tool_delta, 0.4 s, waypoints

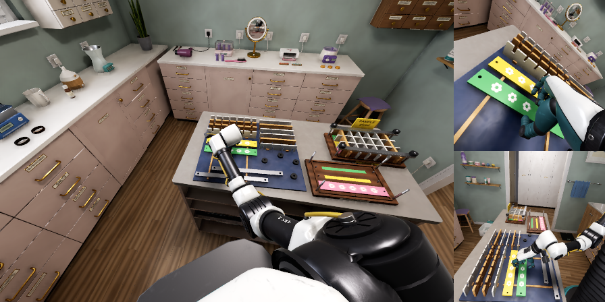R 14 634 583, -1 100 1, 11 -1 99, 33, tips 15 14 109, 16 80 110, 6 44 74, -10 40 66, -21 39 60. Base. Head -26 48. Camera 674, 0 75 67, 100 0 0

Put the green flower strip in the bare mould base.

R495501522500500500501t500501499i500499499m500500500r500500500l501500499 B500500500
